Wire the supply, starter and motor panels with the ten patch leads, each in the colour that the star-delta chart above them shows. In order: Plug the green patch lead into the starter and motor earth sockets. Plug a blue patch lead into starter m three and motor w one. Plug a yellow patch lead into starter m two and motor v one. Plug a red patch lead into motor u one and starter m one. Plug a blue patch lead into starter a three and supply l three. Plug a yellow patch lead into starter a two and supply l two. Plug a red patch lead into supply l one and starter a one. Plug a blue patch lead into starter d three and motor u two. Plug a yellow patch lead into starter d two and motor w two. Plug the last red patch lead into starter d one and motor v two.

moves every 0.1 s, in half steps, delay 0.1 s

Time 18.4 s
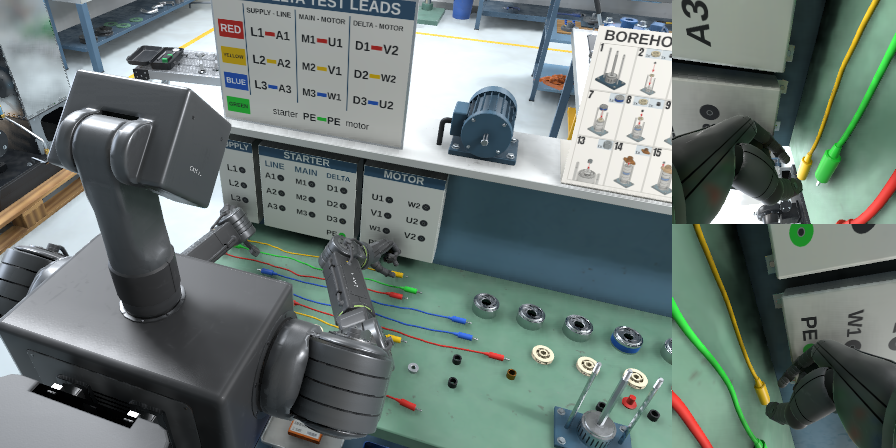C538 R538713486567575499528476593010t512523605i513556605m505537562r492534555l482533550e514674391 L431714521443576532470517406011t512478605i513444605m505463562r492466556l482467550e409679421

R501524496498500501500e502488512 L501524497
R499520496496500501500e500486513 L501520497498500501500
R499512496491500503500e501484515 L499512496494500502500
R498506494485500505500e502480518 L498506494491500503500
R500506494479500507500 L498504494487500504500t502501500
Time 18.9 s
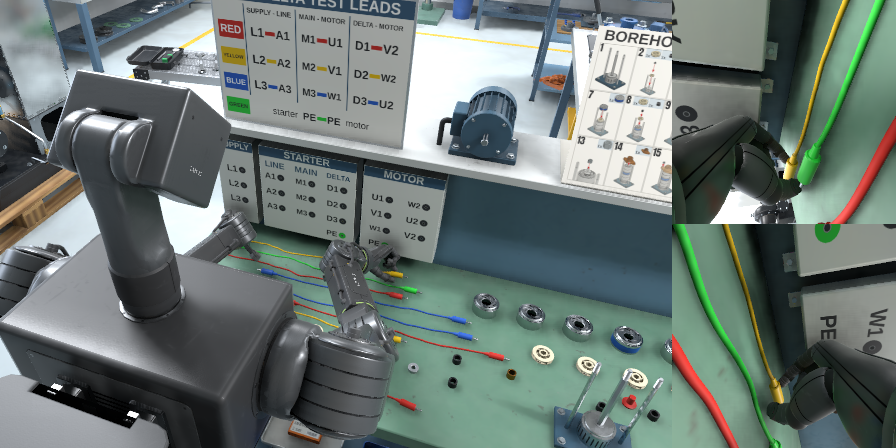C538 R538718486566575496527480594010t511524604i513556605m505537562r492534555l482533550e516672393 L431718521442576530469513406011t511477605i513444605m505463562r492466556l482467550e410678421

R500504494477500508500t503497501e503474522 L498504494487500504500
R499504492479500507500 L499502496488500502500t503503500
R499502492485500505500t505495501 L499502496492500501500t504504500
R500500494t505494501 L499500496t505505501
Rt505494501 L499500496498500501500
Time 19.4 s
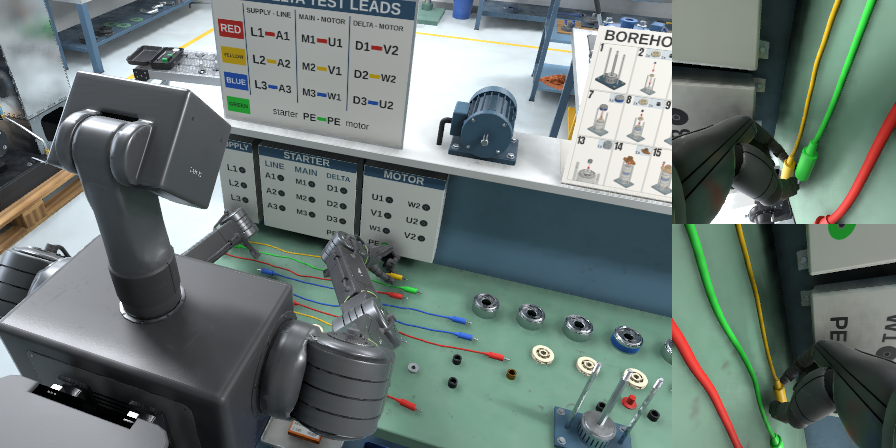C538 R538719485563577486528495596008t510525604i513556605m505537562r492534555l482533550e516668396 L430719520440577523469505405009t511475603i513444605m505463562r492466556l482467550e411677423

Rt505495501 Lt503503501
Rt502503501i500495500 Lt503497500i501505499m500500499r500500499l500500499
Lt502492499i501509498m500500497r500500497l501500498
Rt501505500i500495500 Lt502490498i501510498
Rt502506500i501495500 Lt502491498i501508498m500500497l501500498
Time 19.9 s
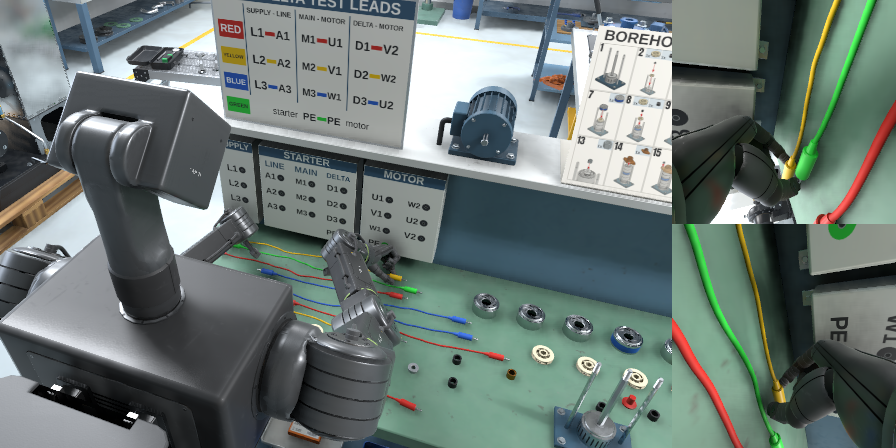C538 R537719485562577484528497596008t511524605i513553605m505537562r492534555l482533550e516668397 L430719520440577523469504405007t511475604i513448604m506463561r492466555l482467549e412677423

Rt502507500i501494500 Lt502492498m500500497r500500498l501500498
Ri501494500 Li501507498r500500498
Rt502504499i501496499 Lt502492498m500500497r500500498l500500498
Rt502508497i501491497m500500499r500500499l501500499 Lr500500498l500500498
Rt502512495i502487494m500500497r500500497l501500498 Li501507498m500500498r500500498
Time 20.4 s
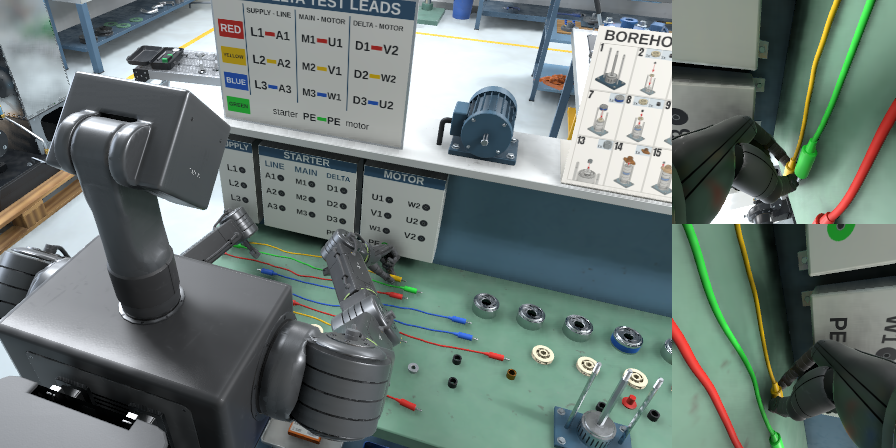C538 R537718485562577485528497596002t511528605i513551607m505537562r492534555l482533550e516668397 L430719520440577523469504405002t511472603i513451604m506463557r492466551l483467546e412677423

Ri502487495 Lt502491498m500500498r500500498l500500498
Rt502512496i502486495m500500497l501500498
Rm500500497r500500498l500500498
Rr500500498 Li501508497m500499498r500499499l500499499
hold
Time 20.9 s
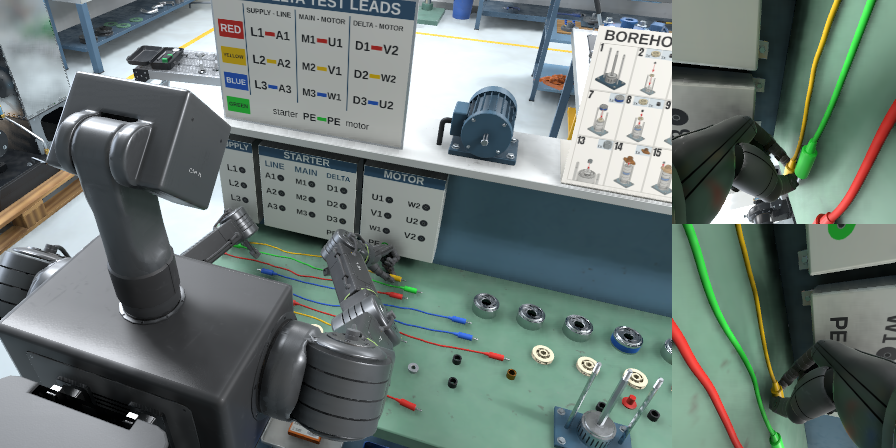C538 R538719485562577485528496596001t512529604i513550606m505537559r492534552l483533547e516668397 L430719520440577523469504405002t511472604i513451604m506463554r492467549l482467544e412677423

Rm500500497r500500498l500500498
hold
R501498496 L499498496r500499499l500499499
R497482491508500497500m500500498r500501498l501501498 L499480490506500498500
R493460479513500496500e534526468 L497458478513500496500
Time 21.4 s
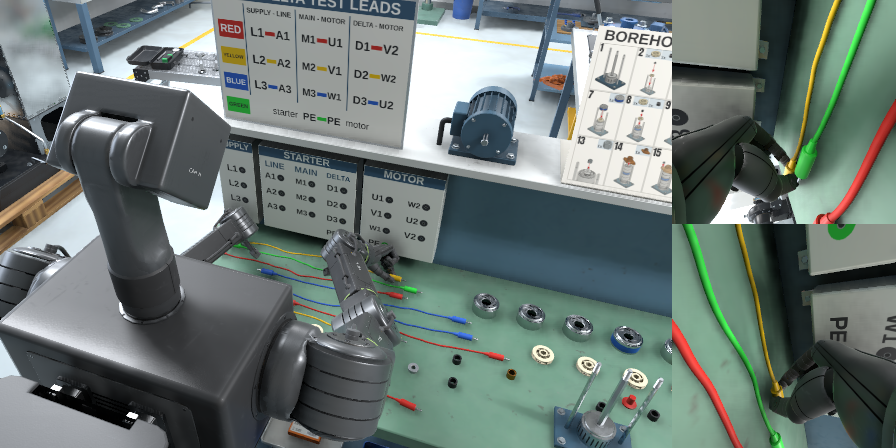C538 R538719485562577485528497596001t512529604i513550606m506537555r492533550l482533545e516668396 L430719520440577523469504405003t511472604i513451604m506462552r492466548l482466543e412677423

R490438451517500494500t502511497i502489496m500501498 L496436449517498494500t502493498i501506498r499499499
R486428420516500497500t502512497i502488496r500501499l500501499e553560424 L494426420515498495500t502492497i501507498
R486430393510498499500t502513496i502487496e502588398 L494428392t501491497i501508498e461552427
R491434379e447600385 L493436378506498500500e475552418
R500442367r500501499e408594381 L491444370503496501500i502509497e481548416
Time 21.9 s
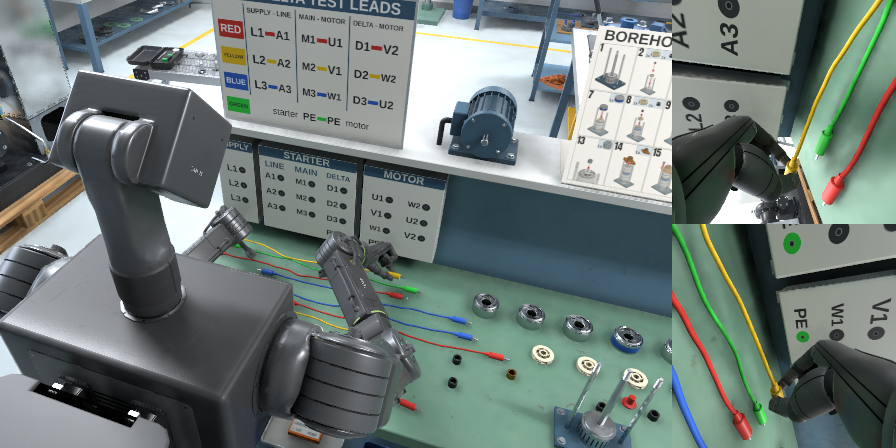C538 R535709478564577492527487595002t512529605i513549606m506538553r492535548l482535543e524679384 L430709512442576529469513406003t512471604i513450604m506462552r491464547l482465542e404685414

R505450362e398576384 L490450367e505548401
R504462360e404558388 L488460363498496501500e534548381
R502472360497504497500e416542393 L485472360496496501500e554544364
R498484361495504497500e429530393 L480484357495494504500e552534357
R495494365493504498500e441522391 L478494356495494504500e538522355
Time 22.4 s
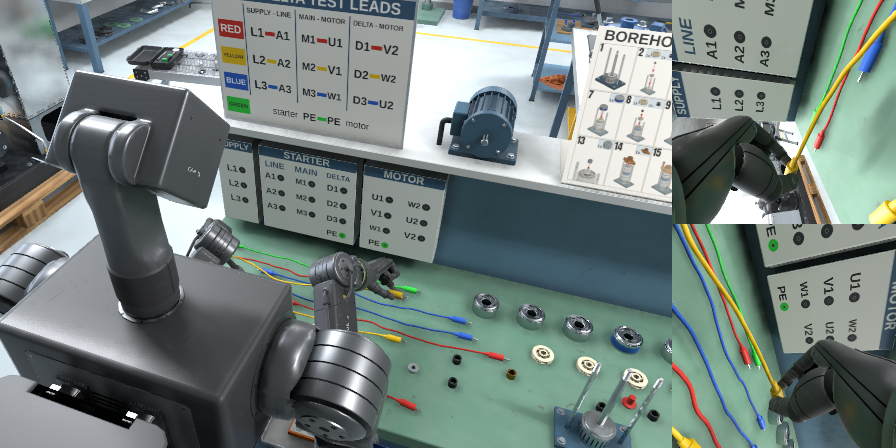C538 R533698449563577494526486596002t511529605i513549606m506538553r492536547l482535543e506695360 L428698482443577530470514406002t512471604i514451605m506462552r491464547l482465542e405695391

R490500367e453514389 L478500356495494504500e521512358
R488504369493502498500e464508385 L478504358495496504500e504502360
R489508371493502498500 L476508358495496504500e485492366
R491520377492502501500 L479520366492496503500e469484373
R492550406492502501500 L485550398491496503500
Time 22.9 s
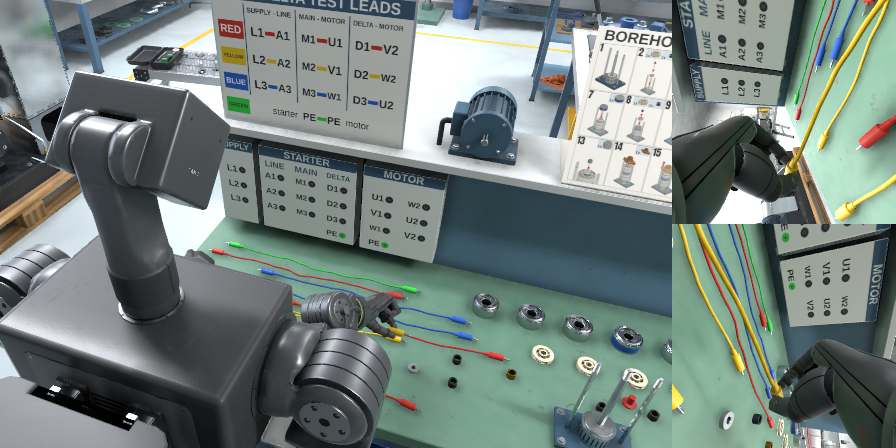C538 R531698422563577491526489596002t511529605i513549606m506538553r492536547l482535543e497698336 L423698453441576526472511405002t512471604i514451605m506462552r491464547l482465542e408698362

R494580439490502501500 L491580434491498503500
R496592470490500501500t502511497i502489496 L495592466491498503500
R498586488492500503500t501508498i501492497 L498588486492500503500
R501566496494500502500t501509498i501491497m500500501r499500501l500500501 L499568496494500502500
R499546498t501508498i501493498 L499546498t501493498i500507497
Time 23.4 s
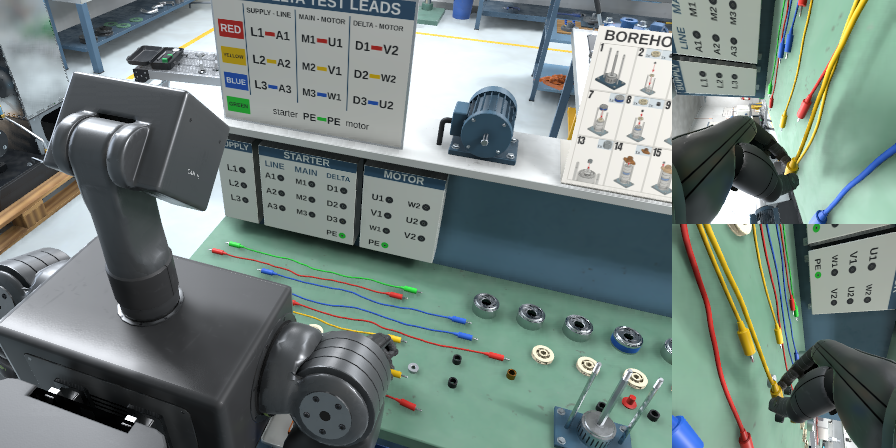C538 R530712409563577487527495596002t511528605i513549606m506538553r492536547l482535543e496696320 L421712439439576521473505404002t512471604i514451605m506462552r491464547l482465542e401695347

R499526498t500503499i500498499r500501500l500499500 L499526498t500498499i500502499
Rt500499500i500501500m500500499r501500499l500500499 Lt500501500i500499500
Ri500501500m500500499 Lt500501500i501499500
Rt500498500i500502500 Lt500502500i500498500
Rt501498500i500502500 Lt500502500i500498500
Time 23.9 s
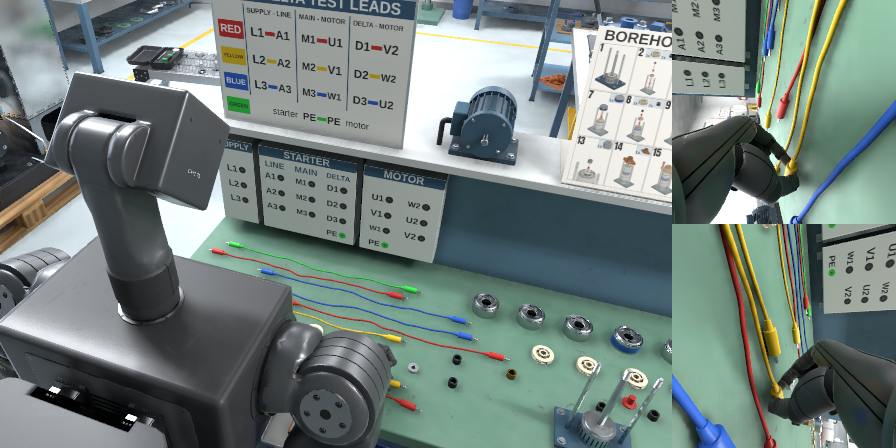C538 R530718409562577485527497596004t511527605i513551606m506538553r492536547l482535543e496696319 L421718439439576520473504404005t511473604i514449605m506462552r491464547l482465542e400694346

Rt501495500i500505500m500500501r500500501l500500501 Lt500502500i500498500
Ri499505500m500500502r499499503l500499503 Lt501502500i500498500m500501503r500501502l500500501
Rt501497499m500499506 Lt501502500i499497500m500501505r500502505l500502504
Rm500497505r500499505l501498505 Li499497501m500500506r500501504l500501503
Rm500499506r500500504l500500503 Lt501502501m500500505r501502504l501502505
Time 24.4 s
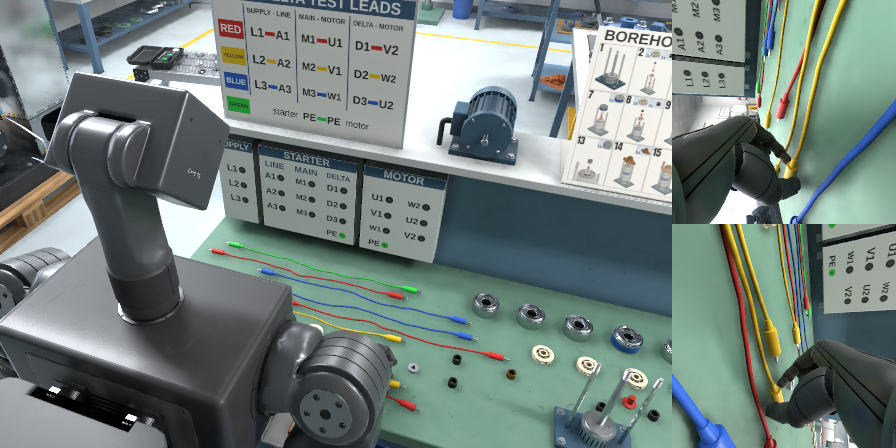C538 R530718409562577485527497596011t512522605i513556606m506538554r492535549l482534544e496696319 L421718439439577520473504404008t512475604i514447605m506463554r491465548l481465543e400694346

Ri500499499m500501503l500500503 Lm500500502r500500504l501500503
R499496498m499501503r500500502 L501496497m499500502
R499480498504500499500l501499502 L501480497502500499500m499500502r500499503l500500501
R499464498506500498500r500500501 L499464498506500498500l500500501
R499454498508500497500m500500501r500500501 L499454498508500497500m500500502r500500501
